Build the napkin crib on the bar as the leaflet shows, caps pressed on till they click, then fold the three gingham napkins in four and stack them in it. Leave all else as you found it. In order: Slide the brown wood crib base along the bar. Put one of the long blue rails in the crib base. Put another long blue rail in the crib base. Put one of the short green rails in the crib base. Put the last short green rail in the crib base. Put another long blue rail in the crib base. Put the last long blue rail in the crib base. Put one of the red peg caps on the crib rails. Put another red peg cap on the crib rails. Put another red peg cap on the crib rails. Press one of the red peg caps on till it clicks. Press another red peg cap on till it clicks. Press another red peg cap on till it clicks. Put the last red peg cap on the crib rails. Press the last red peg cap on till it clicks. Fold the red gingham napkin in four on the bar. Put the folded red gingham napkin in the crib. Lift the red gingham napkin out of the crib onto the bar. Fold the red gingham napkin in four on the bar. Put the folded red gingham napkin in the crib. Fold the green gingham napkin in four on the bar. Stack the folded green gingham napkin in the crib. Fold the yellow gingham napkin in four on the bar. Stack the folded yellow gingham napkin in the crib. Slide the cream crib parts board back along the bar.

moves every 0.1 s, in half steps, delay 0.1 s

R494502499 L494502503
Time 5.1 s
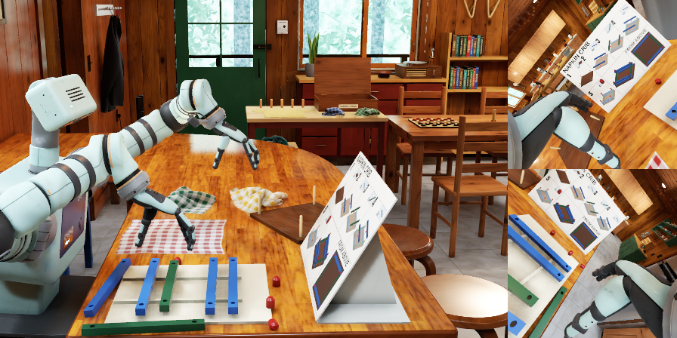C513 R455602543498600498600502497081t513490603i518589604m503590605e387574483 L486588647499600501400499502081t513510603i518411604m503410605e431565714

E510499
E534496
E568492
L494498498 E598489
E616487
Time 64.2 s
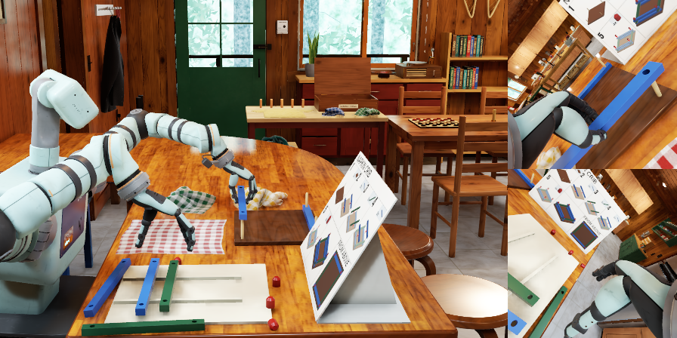C513 R455601544499600498600501497081t513490603i518589604m503590605e387574483 L489624692500600500400500499015t513477605i518449606m504449605e401577740

L497508500
L496508502
L494510501
L496512499
L497512500
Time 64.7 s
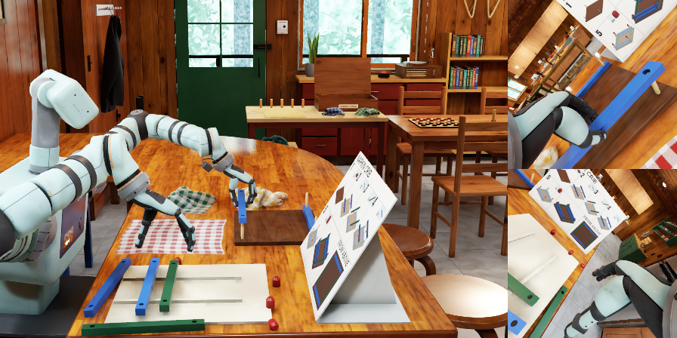C513 R455601544499600498600501497081t513490603i518589604m503590605e387574483 L489627692500600500400500499015t513477605i518449606m504448605e401578740

L496510502
L494510501
L496510499
L497510500
L497512500
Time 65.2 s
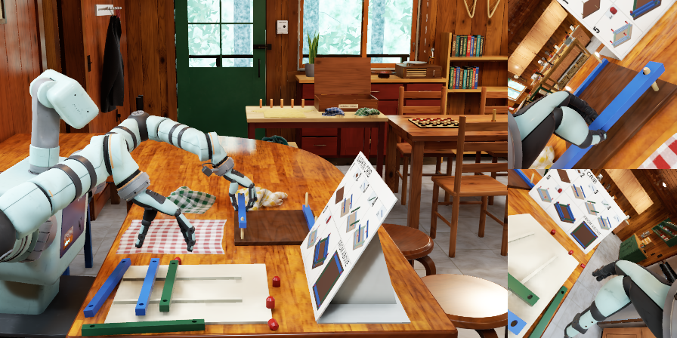C513 R455601544499600498600501497081t513490603i518589604m503590605e387574483 L489630692500600500400500499015t513477605i518449606m504448605e402579740

L494512501
L494510501
L497510500
L497512500
L496512502
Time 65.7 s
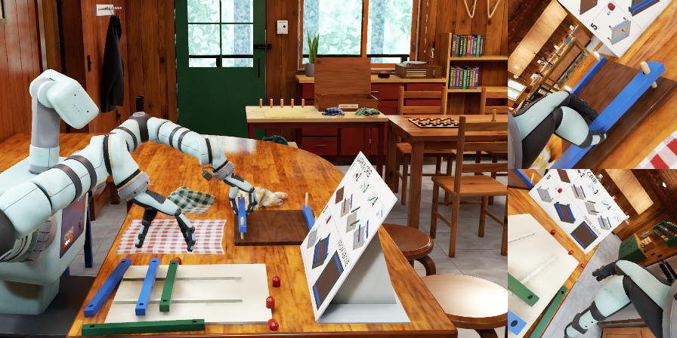C513 R455601544499600498600501497081t513490603i518589604m503590605e387574483 L489633692500600500400500499015t513477605i518449606m504448605e402580740

L494510501
L496510499
L497510500
L496510502
L494512501
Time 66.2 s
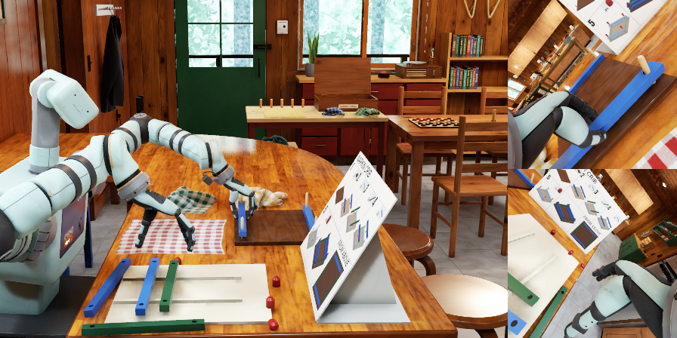C513 R455601544499600498600501497081t513490603i518589604m503590605e387574483 L489636692500600500400500499015t513477605i518449606m504448605e403580740

L496512499
L497510500
L497508500
L496506499
hold
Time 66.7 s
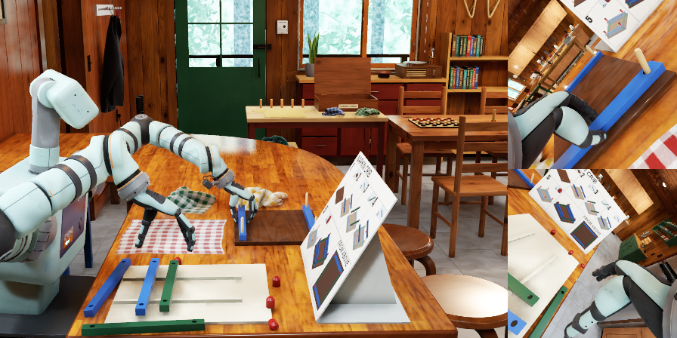C513 R455601544499600498600501497081t513490603i518589604m503590605e387574483 L489639692500600500400500499015t513477605i518449606m504448605e403581740

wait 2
Lt501493498i500505499m500501500
Lt499500500i500501500m500501500
Lt500501500i500499500m500499500
Lt500501500i500499500m500498500
Lt500502500i500498500m500497500
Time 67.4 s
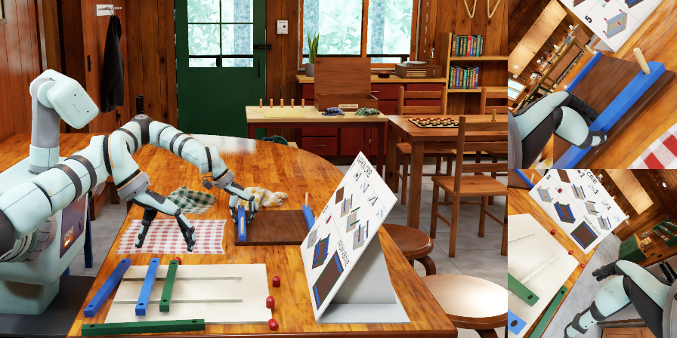C513 R455601544499600498600501497081t513490603i518589604m503590605e387574483 L489639692500600500400500499018t513479605i518448606m504448606e403582740

Lt500502500i500497500m500497500
Lt500507500i500490500m500492500
Lt500505500i500492500
Lt500502500i500494499
hold
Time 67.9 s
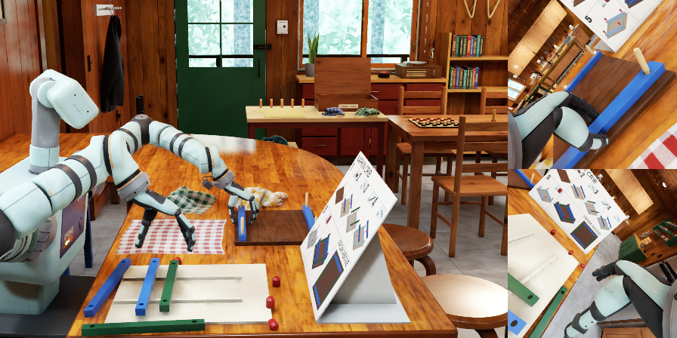C513 R455601544499600498600501497081t513490603i518589604m503590605e387574483 L489639692500600500400500499032t513484605i518439606m503440606e403582740

hold
hold
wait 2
L496480502
L496458502
L496436499
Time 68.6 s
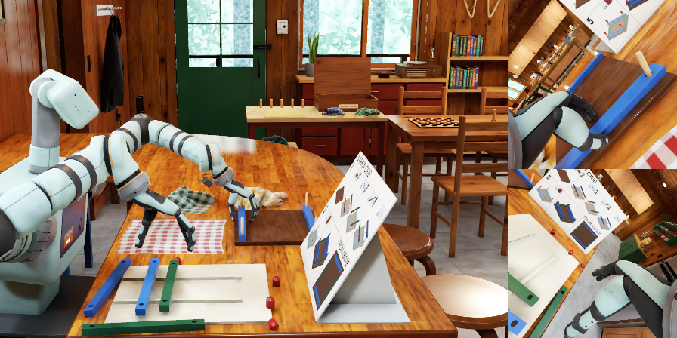C513 R455601544498600498600501497081t513490603i518589604m503590605e387574483 L489636692500600500400500499032t513483605i518438605m503438606e403581740

L495422497
L488428479498500499500e548490478
L480446456
L473468434
L470488422500498500500
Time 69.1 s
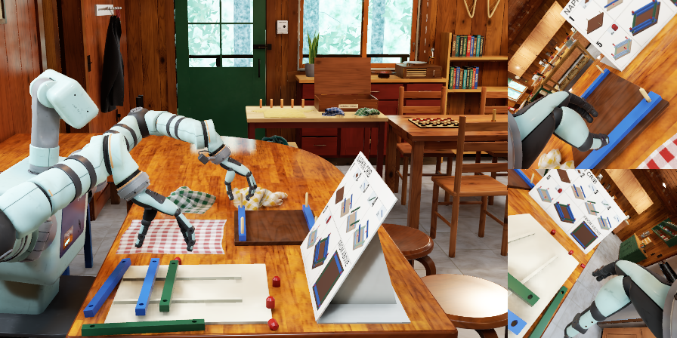C513 R455601544499600498600501497081t513490603i518589604m503590605e387574483 L487619685500600500400500499032t513483605i518438605m503438606e402576739

L469494416
L469496416
L469496416
L466494417498498499500
L466494417
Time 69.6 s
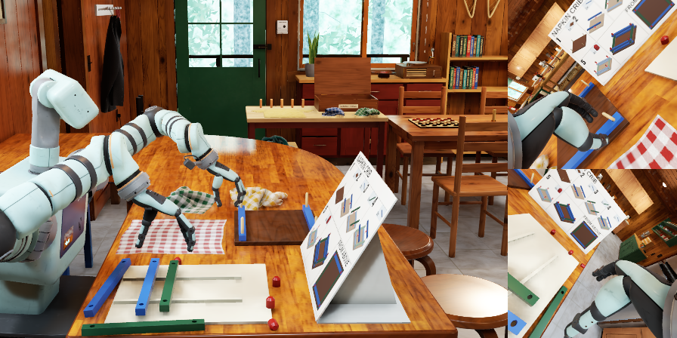C513 R455601544498600498600501497081t513490603i518589604m503590605e387574483 L479617663500600500400500497032t513483605i518438605m503438606e415573732

L467496415
L467498415
L465500416
L465504416
L465504416
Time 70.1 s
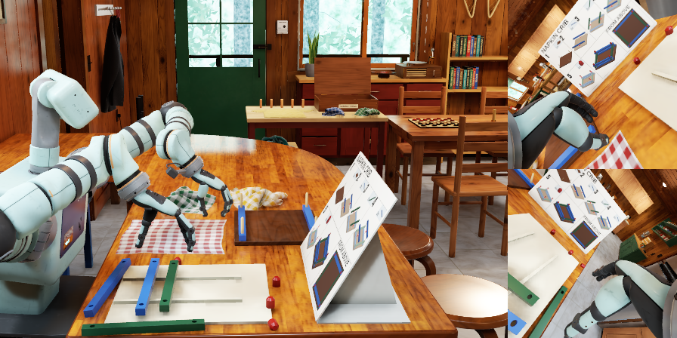C513 R455601543498600498600501497081t513490603i518589604m503590605e387574483 L471617640501600500400501497032t513483605i518438605m503438606e431567716

L463504417
L463504417
L465504416
L462506416
L463506417
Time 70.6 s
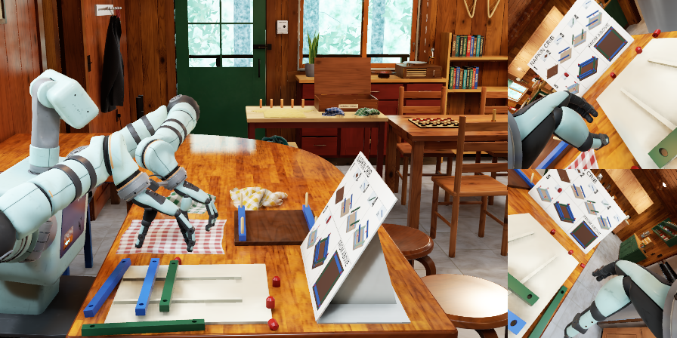C513 R455601543498600498600501497081t513490603i518589604m503590605e387574483 L463619618501600501400501496032t513483605i518438605m503438606e440559692

L463506417
L462504419
L464508420
L466520424
L470532429e524556436
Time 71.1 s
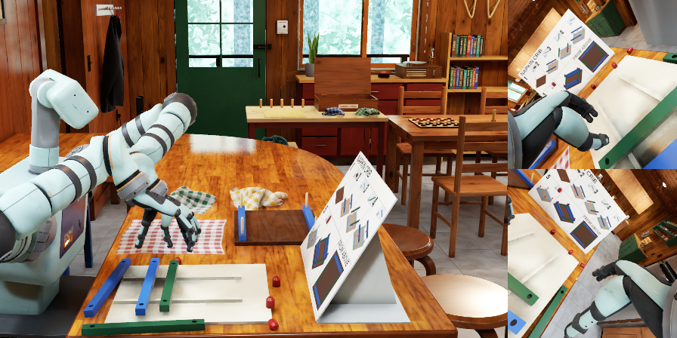C513 R455601543499600498600501497081t513490603i518589604m503590605e387574483 L455621595501600501400501496032t513483605i518438605m503438606e441554666

L475542445
L480546463
L487538481
L490526493
L494514498
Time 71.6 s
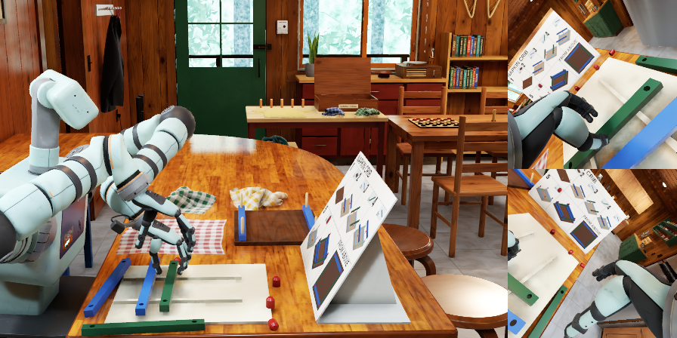C513 R455601543498600498600501497081t513490603i518589604m503590605e388575483 L451632584501600501400501496032t513483605i518438605m503438606e441560649

hold
L493498500497500500500
L493498500
hold
hold
L494510501
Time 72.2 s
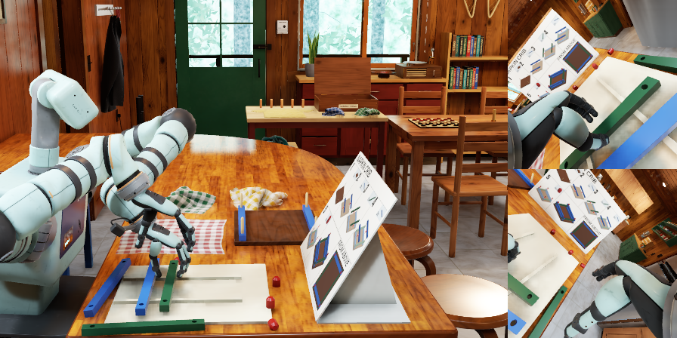C513 R455601543499600498600501497081t513490603i518589604m503590605e387574483 L451633584501600500400501496032t513483605i518438605m503438606e442561649

L494522498
L494526498
L494524498
L493514500
L493504500
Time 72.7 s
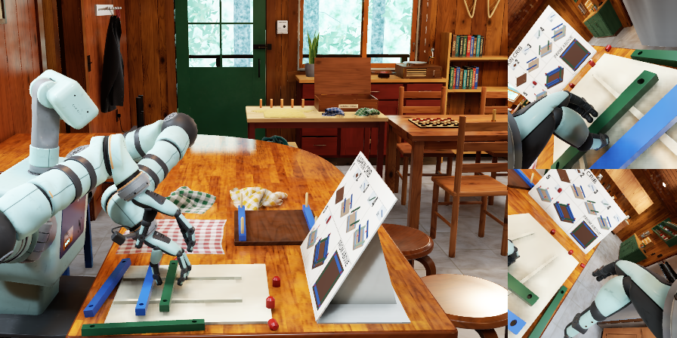C513 R455601543499600498600501497081t513490603i518589604m503590605e387574483 L451638584501600500400501496032t513483605i518438605m503438606e443564647

hold
hold
Lt500493500i500505500m500506500
hold
Lt500493500m500506500
Lt500494499i500505500m500506499
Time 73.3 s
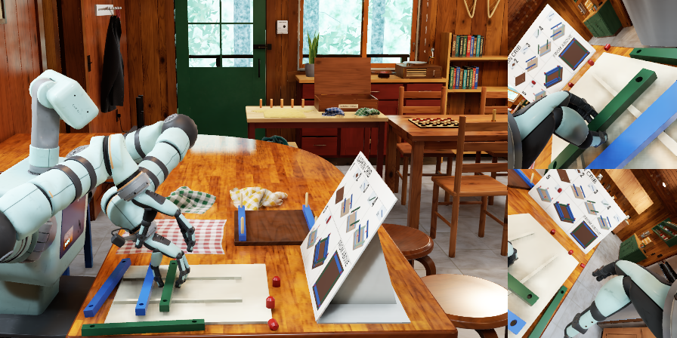C513 R455601543499600498600501497081t513490603i518589604m503590605e387574483 L451639584501600500400501496023t513478605i518442605m503443606e443564647

Lt500495500m500506500
Lt500500499i500505500m500501500
Lt500499500i500501500m500501500
Lt500493498i500503499m500503498
Lt501487496i499506498m500505498
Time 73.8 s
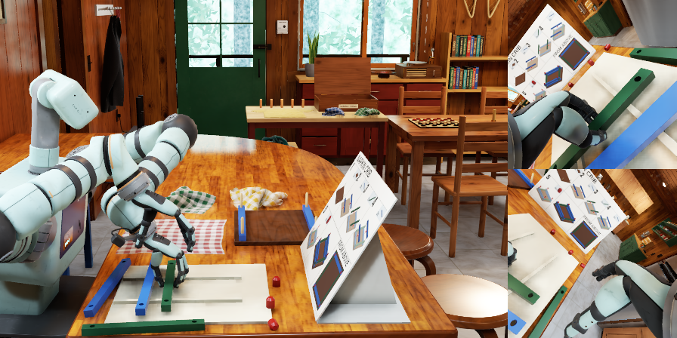C513 R455601543499600498600501497081t513490603i518589604m503590605e387574483 L451639584501600500400501496018t513477605i518446605m503446606e443564647

Lt501483494i499508497m500506497
Lt501485495i499508497
hold
Li500509498
hold
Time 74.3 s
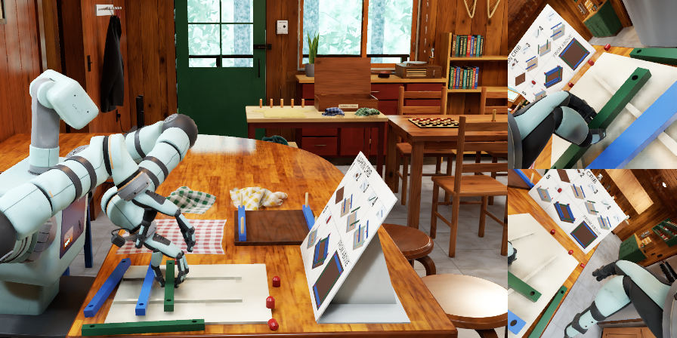C513 R455601543499600498600501497081t513490603i518589604m503590605e387574483 L451639584501600500400501496015t513474604i517446605m503447605e443564647

hold
L494478501
L495456504e516512533
L498440513500498503500
L505434531
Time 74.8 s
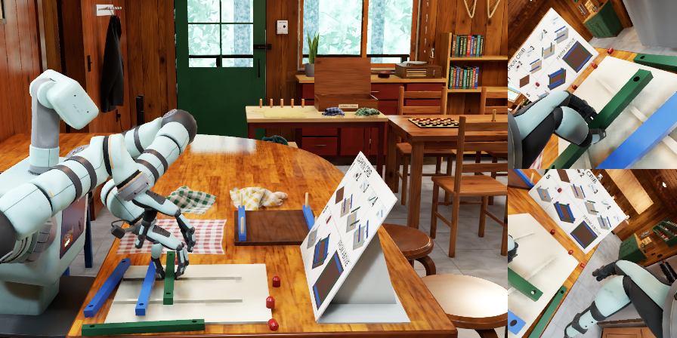C513 R455601543499600498600501497081t513490603i518589604m503590605e387574483 L451632584500600500400500496015t513474604i518446605m503447605e442562649

L514446552500498500500
L522464572500496500500
L525474579500496500500
L526476580500496500500e521532598
L526476577500494500500e517538593
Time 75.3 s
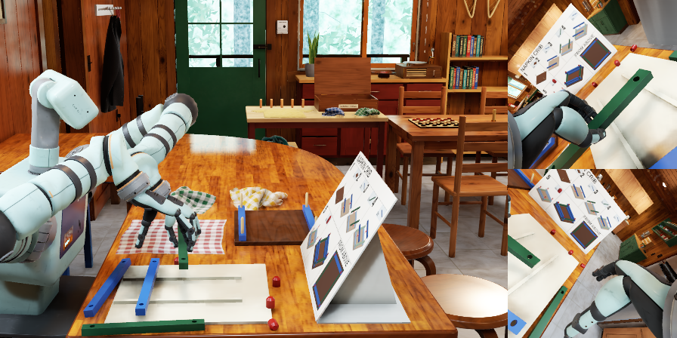C513 R455601543499600498600501497081t513490603i518589604m503590605e387575483 L458621601500600499400500493015t513474604i518446605m503447605e441554668

L525476579501494498500
L525476579501494498500
L525478579502492501500
L527486579502484501500
L527494579500474500500t500486496i500509497
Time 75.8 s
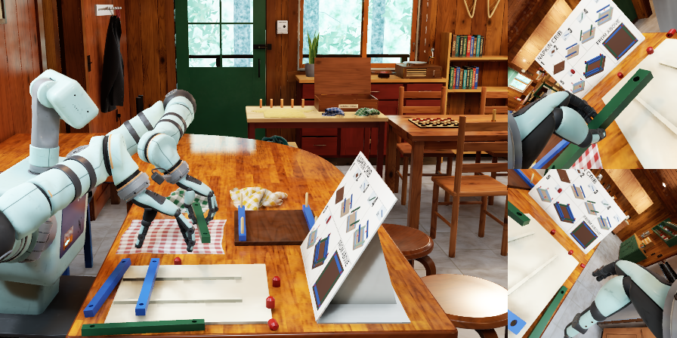C513 R455601543499600498600501497081t513490603i518589604m503590605e387574483 L466614623500600500401500486015t513474604i518446605m503447605e438555692

L527498576500470500500
L526498573501470498500e502536538
L525500575501468498500
L525500575500468500500
L526498573500470500500
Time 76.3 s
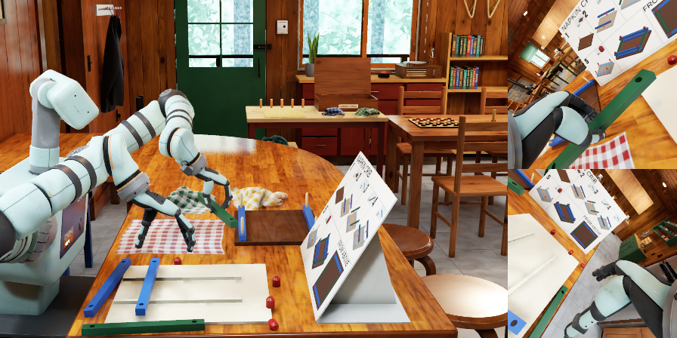C513 R455601543498600498600501497081t513490603i518589604m503590605e387575483 L475614645500600499409500459015t512475604i518447605m503447605e431557707

L526498573501470498500
L525498575503470500500
L525498575502468501500
L526500573500468500500
L528500574501470498500
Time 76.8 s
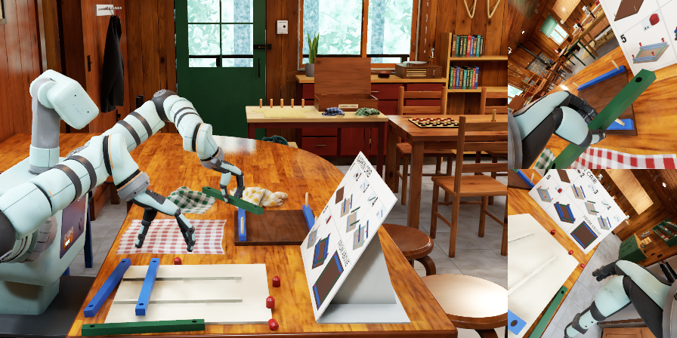C513 R455601544499600498600501497081t513490603i518589604m503590605e387575483 L484614666499600499425499434015t512475604i518447605m503447605e425559716

L527500576501470498500
L525498575501470498500
L525498575501470498500
L525498575501468498500
L527498576501468498500
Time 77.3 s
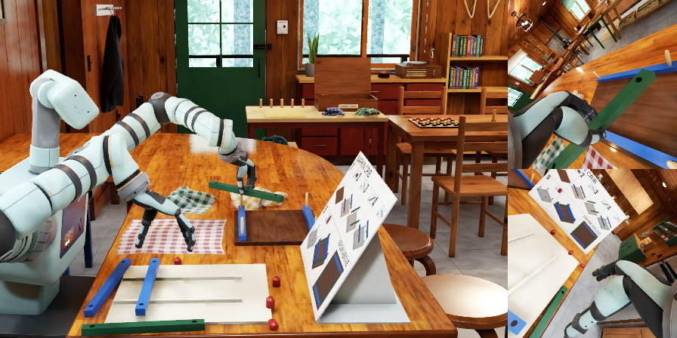C513 R455601544499600498600501497081t513490603i518589604m503590605e387575483 L492614686500600499447499415015t512475604i518447605m503447605e422561721

L526498573501470498500
L527500569500470500500
L529502563500470500500
L531502557503470500500
L530502554503470500500
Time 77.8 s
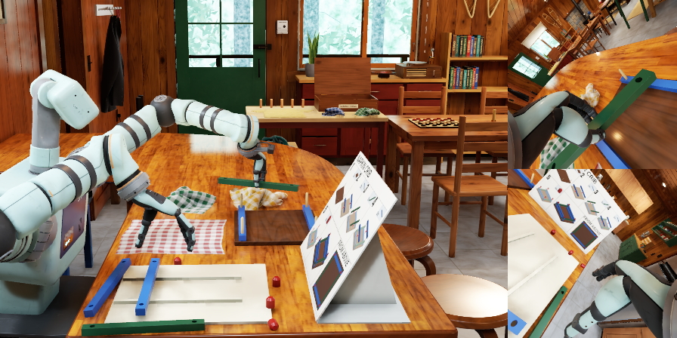C513 R455601544499600498600501497081t513490603i518589604m503590605e387574483 L502614706499600499474499403015t512475604i518447605m503447605e423563722

L529504548503472500500
L527508544503474500500
L520520534502480501500
L512530521502488501500
L502534504502496501500
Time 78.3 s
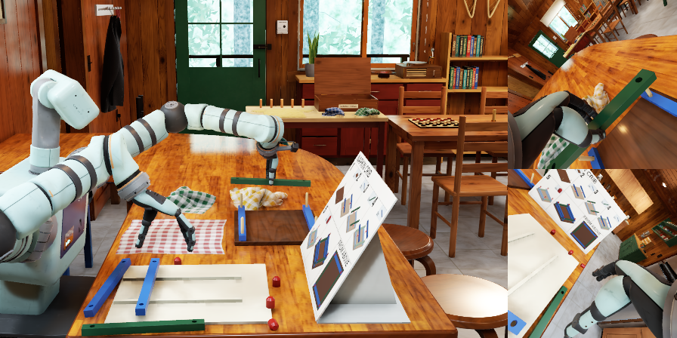C513 R455601544499600498600501497081t513490603i518589604m503590605e387574483 L511617720498600500500500400015t512475604i518447605m503447605e430567716

L494530491502502501500
L490520483
hold
hold
hold
hold
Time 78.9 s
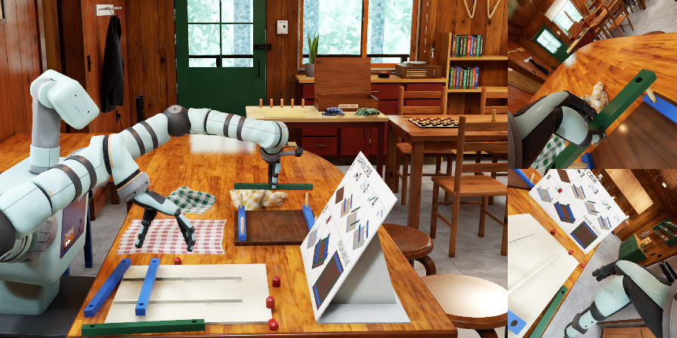C513 R455601544499600498600501497081t513490603i518589604m503590605e387574483 L512621722500600500504500400015t512475604i518447605m503447605e433570715

hold
L486510478
L487512476
L487510476t502485495i499509497m501505498
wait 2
L486510478
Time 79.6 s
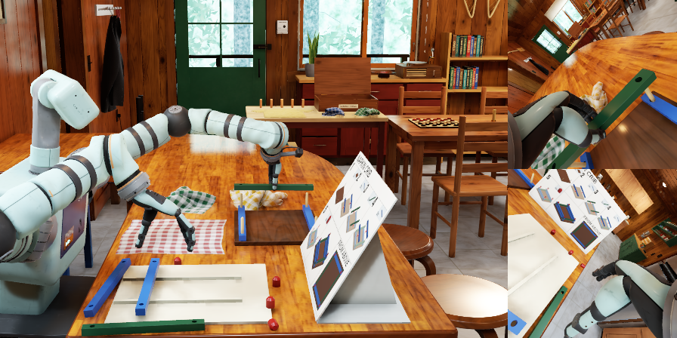C513 R455601544499600498600501497081t513490603i518589604m503590605e387574483 L513621722500600500504500400015t513474604i518447605m504447605e433570715

hold
L486512478500510503500
L487514481
L488514482500510500500
L487514481
L487512481
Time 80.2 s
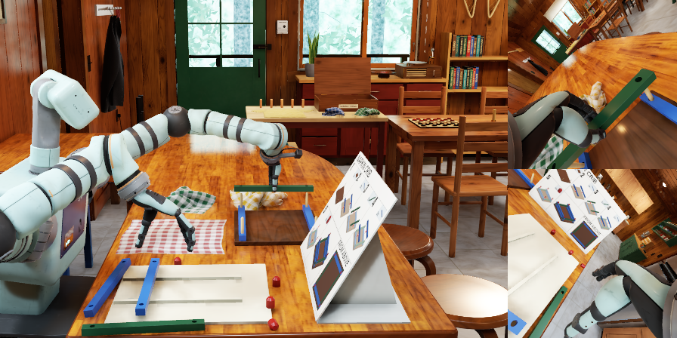C513 R455601544499600498600501497081t513490603i518589604m503590605e387574483 L513623722501600500503500400015t513474604i518447605m504447605e432570716

hold
hold
hold
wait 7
L486510482
L486512482
